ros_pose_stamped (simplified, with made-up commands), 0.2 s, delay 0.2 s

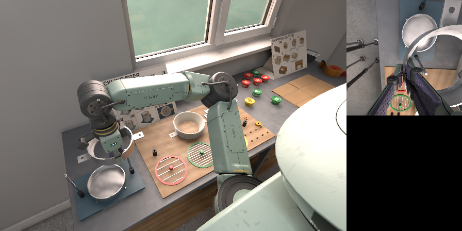R 552 211 236, 0 -1 -100, 100 5 0, 6. Base. Camera 180 211 736, 64 -35 -69, -48 -88 0
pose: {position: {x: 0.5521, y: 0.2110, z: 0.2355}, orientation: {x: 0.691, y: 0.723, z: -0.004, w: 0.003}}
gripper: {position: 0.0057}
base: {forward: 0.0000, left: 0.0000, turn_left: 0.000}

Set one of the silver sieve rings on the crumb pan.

pose: {position: {x: 0.5395, y: 0.2765, z: 0.2204}, orientation: {x: 0.690, y: 0.723, z: 0.001, w: 0.003}}
gripper: {position: 0.0000}
